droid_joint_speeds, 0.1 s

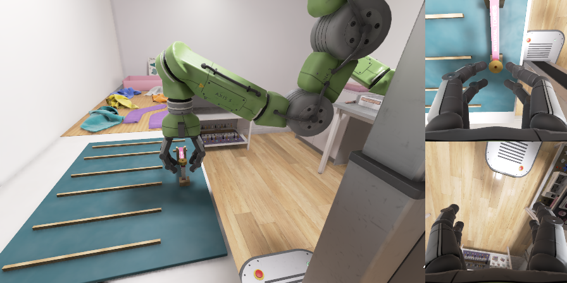R joints -26 -42 68 91 111 158 32, 332 -71 136, 0 0 -100, -28 96 0, 126, tips 18 -74 147, 18 74 147, -18 74 147, -18 -74 147. L joints 78 -34 37 112 116 153 126, 132 438 84, 0 0 -100, -4 -100 0, 32, tips 19 24 146, 18 -24 146, -18 -23 146, -18 23 146. Torso joints 760. Base. Camera -317 451 370, 88 -18 -44, -19 -98 2

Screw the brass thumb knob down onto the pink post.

[0.00, 0.00, 0.00, 0.00, 0.00, 0.00, 0.00, 0.00, 0.000, 0.000, 0.000, 0.000, 0.000, 0.000, 0.000, 0.000, 0.000, 0.000, 0.000, 0.000, -0.03, 0.03, -0.09, 0.10, -0.09, 0.10, 0.47, 0.75, 0.000, 0.000, 0.000, 0.000, 0.000, 0.000, 0.000, 0.000, 0.000, 0.000, 0.000, 0.000, 0.000, 0.000, 0.000, 0.00]
